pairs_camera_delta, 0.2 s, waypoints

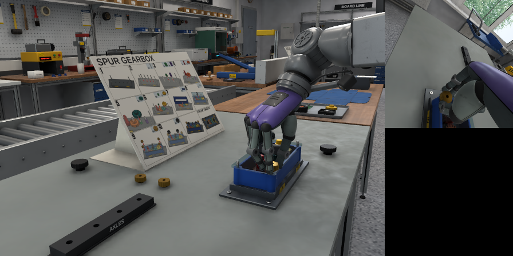R 147 65 587, 2 97 25, -86 14 -49, 16, tips 15 31 122, 24 61 123, 6 62 122, -8 29 71, -17 31 61. Base. Camera 1137, -2 -97 -25

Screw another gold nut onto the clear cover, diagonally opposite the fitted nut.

position x=+0 y=+0 z=+1 rotation rx=+0.9 ry=+26.0 rz=+7.1 grip=-15 thumb thumb_x=+3 thumb_y=+26 thumb_z=-11 index index_x=-2 index_y=-14 index_z=-4 middle middle_x=+0 middle_y=-12 middle_z=-5 ring ring_x=+0 ring_y=-1 ring_z=-4 little little_x=+0 little_y=+0 little_z=-3 | base forward=+0 left=+0 turn_left=+0.0
